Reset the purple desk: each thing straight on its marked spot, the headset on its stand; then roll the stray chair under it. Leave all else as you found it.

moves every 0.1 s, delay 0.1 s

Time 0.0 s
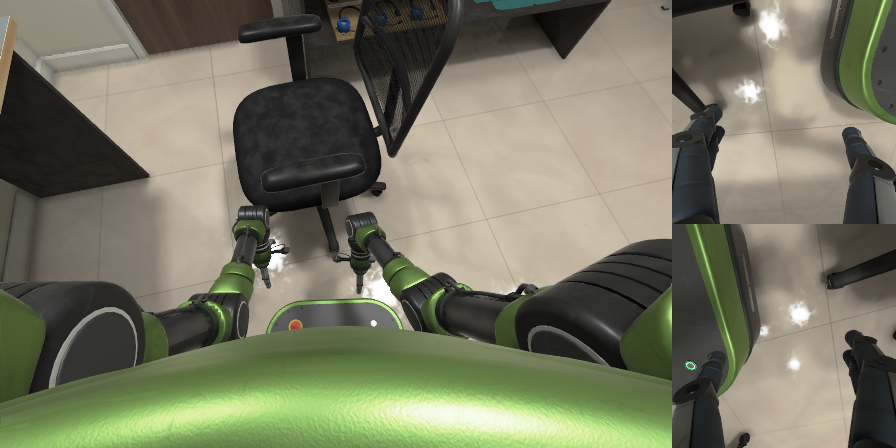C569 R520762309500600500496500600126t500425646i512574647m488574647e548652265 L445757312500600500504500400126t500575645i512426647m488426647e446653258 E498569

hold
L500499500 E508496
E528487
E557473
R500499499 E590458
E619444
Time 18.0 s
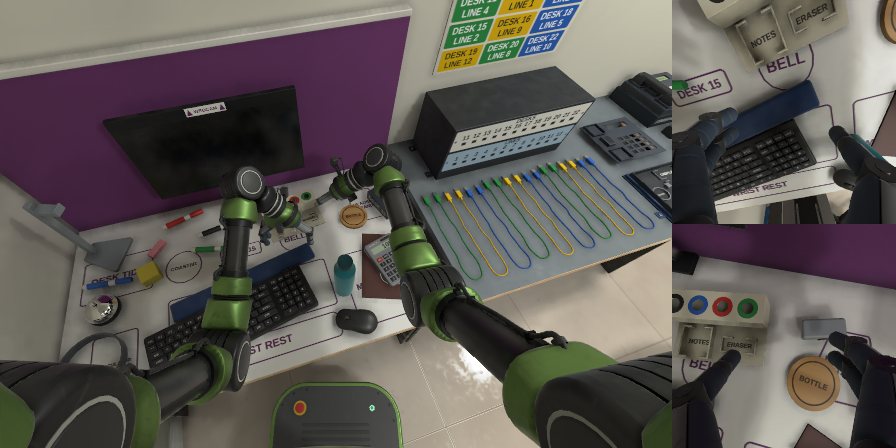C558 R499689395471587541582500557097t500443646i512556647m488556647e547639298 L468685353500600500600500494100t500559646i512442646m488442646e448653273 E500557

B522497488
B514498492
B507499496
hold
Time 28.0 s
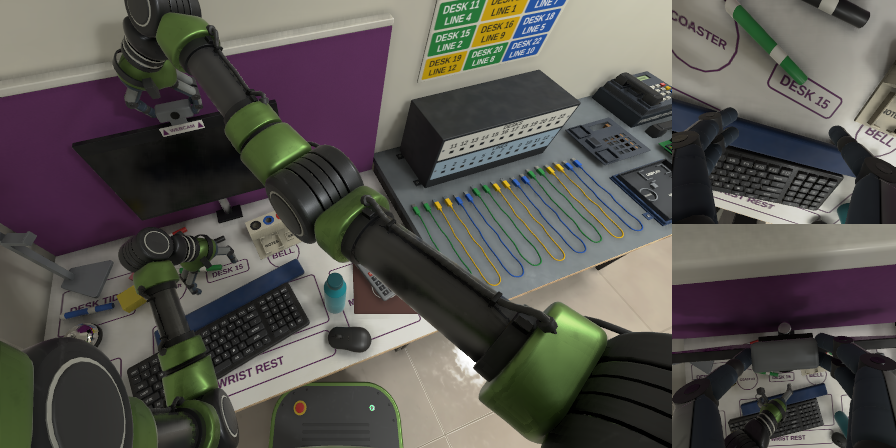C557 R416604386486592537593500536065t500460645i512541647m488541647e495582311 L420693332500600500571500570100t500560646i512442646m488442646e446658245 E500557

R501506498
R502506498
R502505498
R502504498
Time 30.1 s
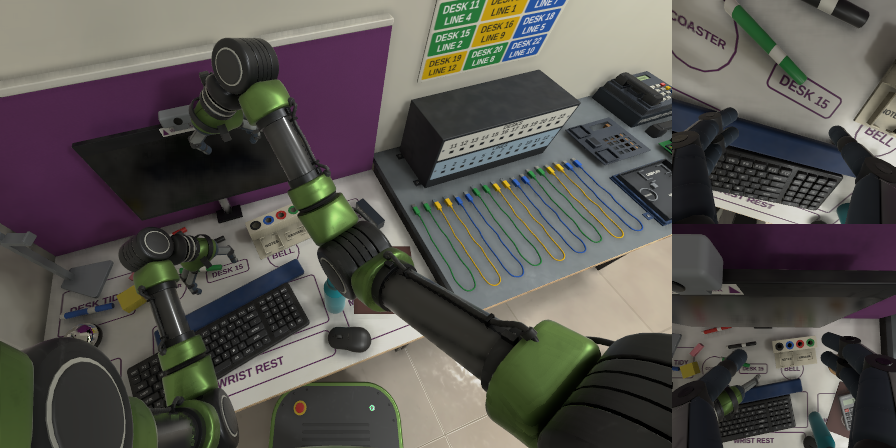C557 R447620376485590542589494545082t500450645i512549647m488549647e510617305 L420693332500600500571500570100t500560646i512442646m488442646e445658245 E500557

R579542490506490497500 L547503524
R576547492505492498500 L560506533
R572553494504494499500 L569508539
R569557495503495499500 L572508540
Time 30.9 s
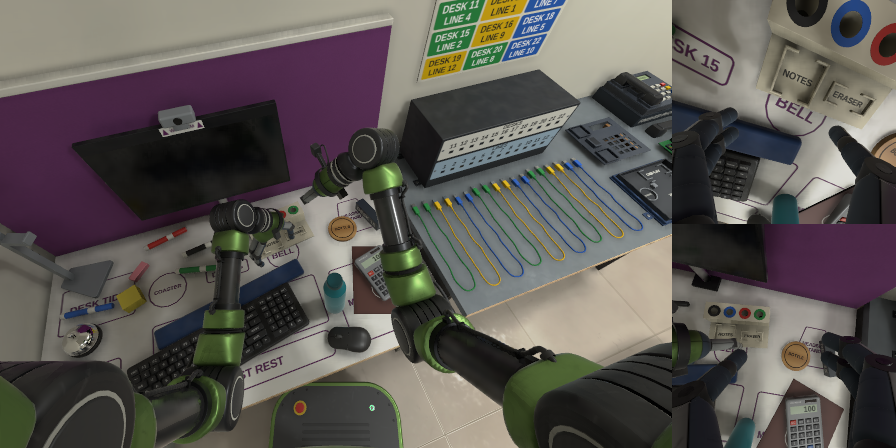C557 R499658372479585548580487559082t500450645i512549647m488549647e546649282 L464697357500600499571501570100t500560646i512442646m488442646e447656260 E500557

R561564497501499499500 L574493539
R560564497 L574492538
R557562498 L572493536
R554559498 L567496533
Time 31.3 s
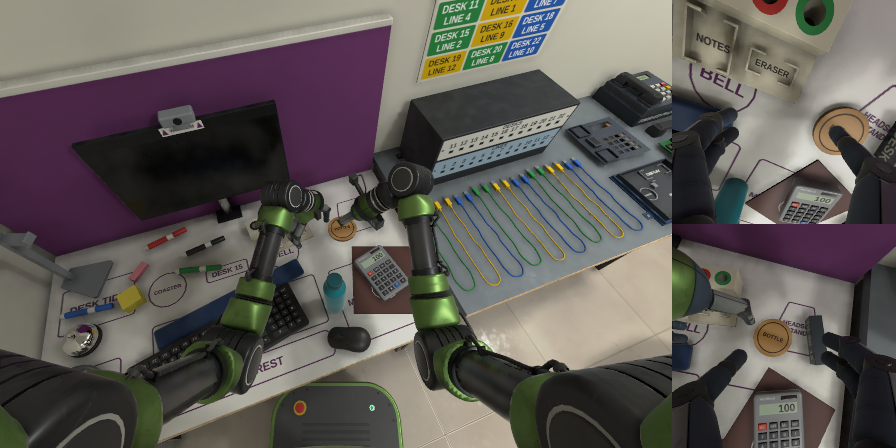C557 R519680371479585549579486559082t500450645i512549647m488549647e554653272 L489695371500600499571501570100t500560646i512442646m488442646e455651276 E500557

R545550498 L554503526
R535540498 L539510519
R521524498 L521516510
L509517504
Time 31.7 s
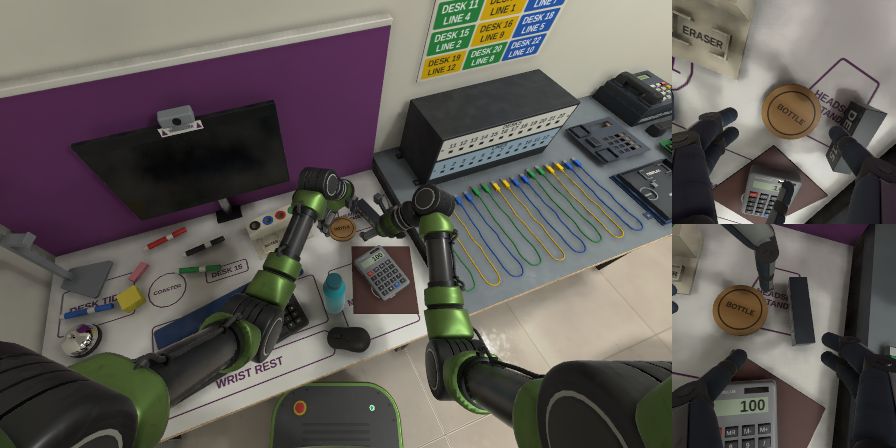C557 R532696371478585549579486559082t500450645i512549647m488549647e557654268 L505698379500600499571501570100t500560646i512442646m488442646e462646286 E500557

L501513500
hold
hold
hold
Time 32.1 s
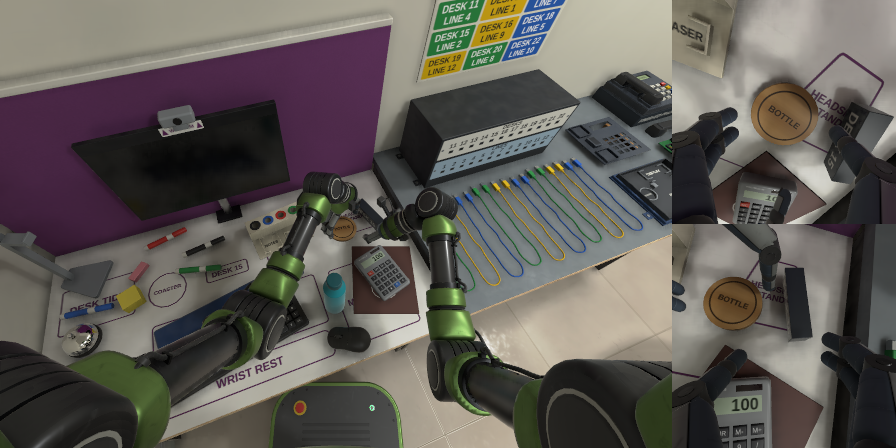C557 R533696371479585549579486559082t500450645i512549647m488549647e557654268 L506701379500600500571500570100t500560646i512442646m488442646e463645286 E500557

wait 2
R499499500
R498499500 L499499499
hold
L499499499
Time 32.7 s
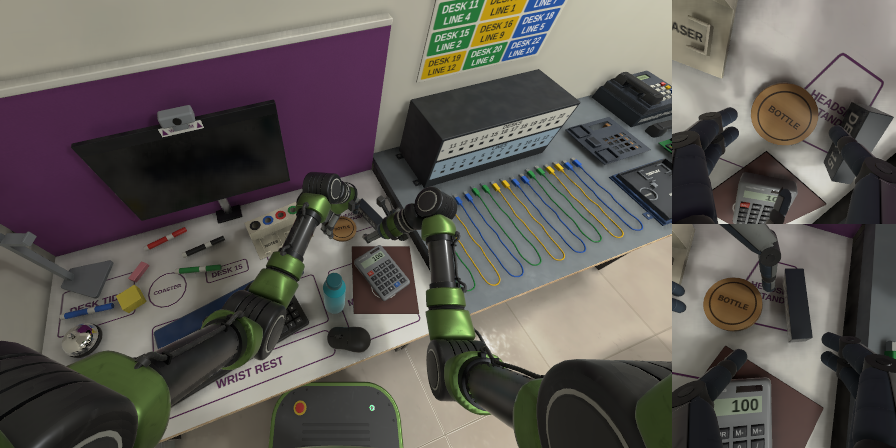C557 R533696371479585549579486559082t500450645i512549647m488549647e557654268 L505701379500600500571500570100t500560646i512442646m488442646e462646286 E500557

hold
R499499499
hold
L499503499
L499511499
L500518499
L500521499
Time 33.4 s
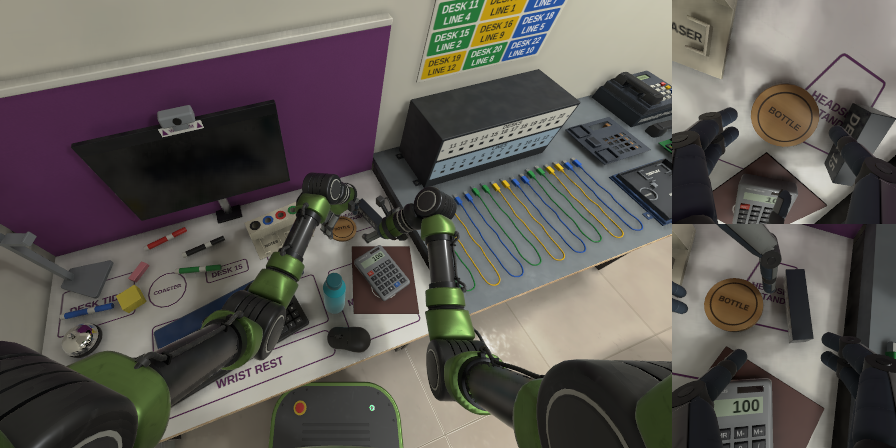C557 R533696371479585549579486559082t500450645i512549647m488549647e557654268 L505703379500600500571500570100t500560646i512442646m488442646e462646286 E500557

L500517499
L499510499
hold
hold
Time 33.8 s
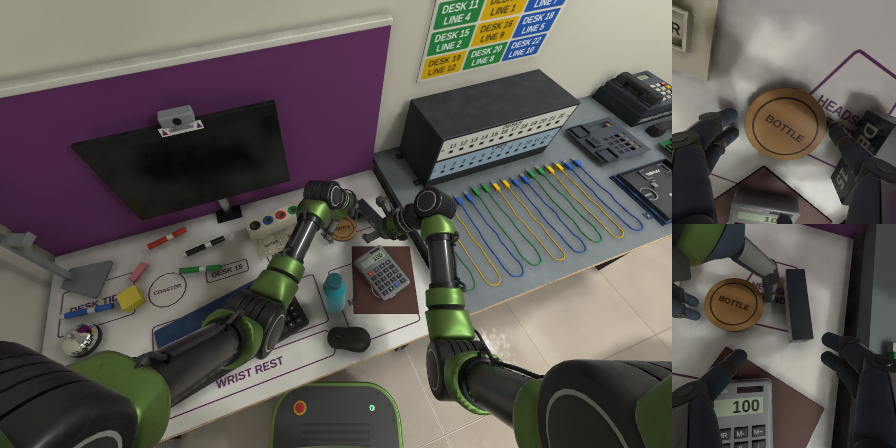C557 R533696371479585549579486559082t500450645i512549647m488549647e557654268 L505709379500600500571500570100t500560646i512442646m488442646e463645286 E500557

hold
L500500499
L500501499
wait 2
Lt500496499i500505500m500505500
Lt500489500i500513500m500513500
Lt500488500
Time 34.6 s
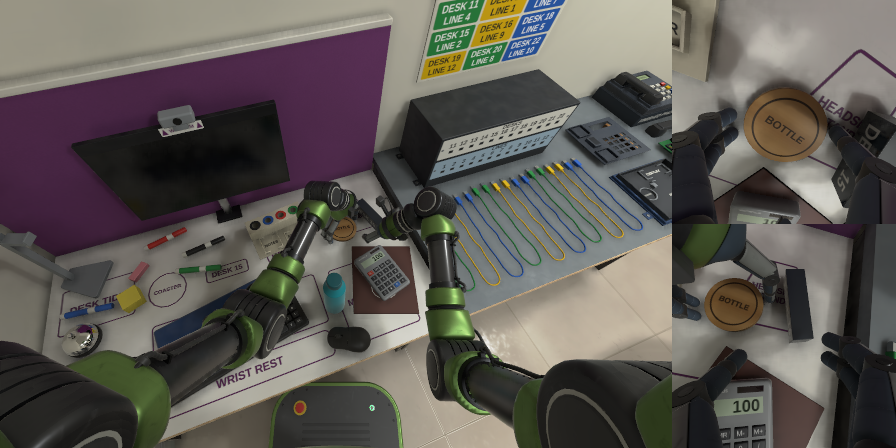C557 R533696371479585549579486559082t500450645i512549647m488549647e557654268 L505709379500600500571500570100t500559646i512442646m488442646e463645286 E500557

Lt500487500i500513500m500513500
Lt500499500i500502500m500502500
Lt500493501i500507501m500507501
Lt500485500i500512501m500512501
Lt500479499i500516500m500516500
Lt500481499
Lt500481499i500517500m500517500
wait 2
R501497510498499502500t500506500i500495500m500495500 L494486497
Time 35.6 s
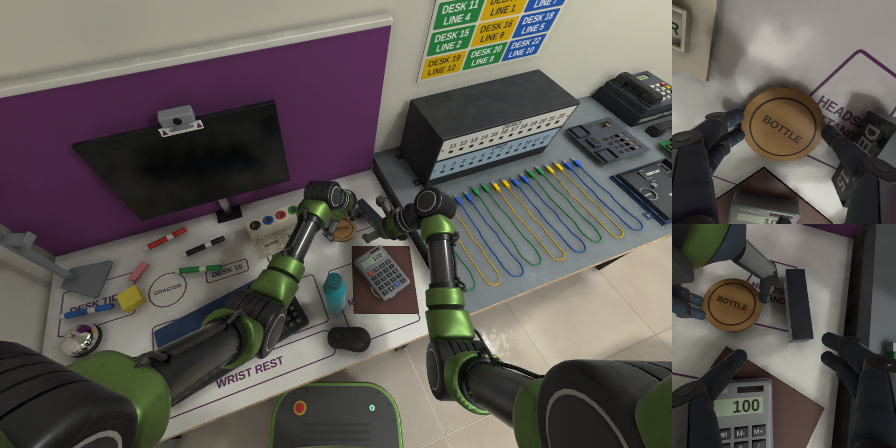C557 R533696371479585549579486559082t500450645i512549647m488549647e557654268 L505709379500600500571501570083t500550645i512450646m488450646e463645286 E500557

R502494520496499504500 L485473494500499500500
R503488531493499507500t500506500i500495500m500495500 L464464487501494500500
R502486534492499509500t500506500i500495500m500495500 L444467480500489500500
R498494529493499507500i500495500m500495500 L428473474500485500500
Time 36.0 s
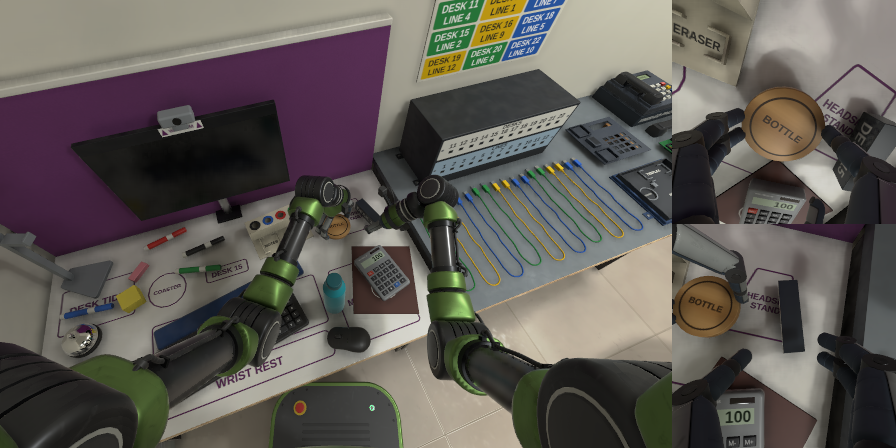C557 R533694380472586543579495561069t500457645i512543647m488543647e558650280 L495699375500600500567500574083t500550645i512450647m488450647e458649279 E500557

R495505520496499504500i500498500m500498500 L421478472500483500500
R495510510t500508500i500494500m500494500 L418484471500482500500
Rt500500501i500498500m500499500 L418487470499481500500
Rt500499500m500499500 L418491471499480501500
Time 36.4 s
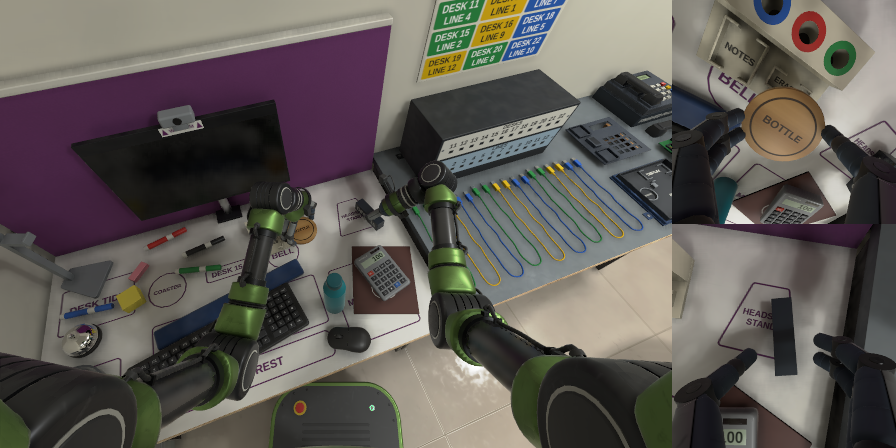C557 R532695385469587539579500562059t500463645i512539647m488539647e559646287 L472694367500600501553499585083t500550645i512450647m488450647e451654269 E500557

Rt500497500m500501500 L418493472499479501500
L417496472500478501500
L417498472500477501500
L417502472500476501500
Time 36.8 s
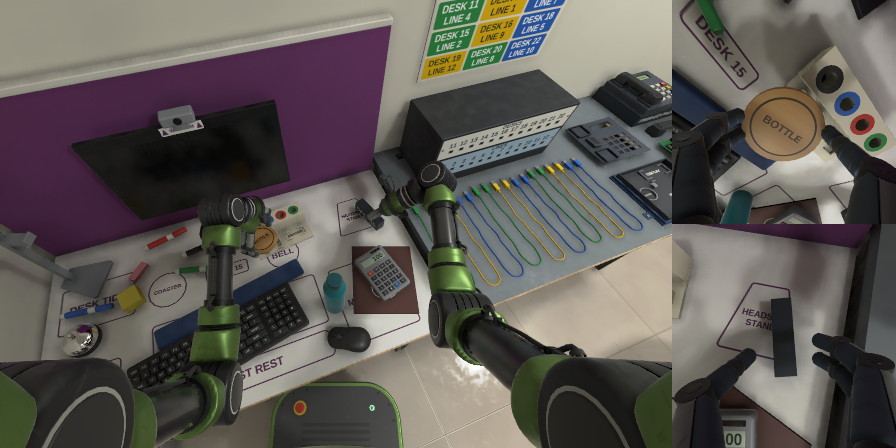C557 R532696386469587539579500562062t500460645i512539647m488539647e559646288 L440691357500600501527499596083t500550645i512450647m488450647e445657256 E500557

L417504472499474500500
L417506471499472500500
L418508470500471501500
L420510467500471501500
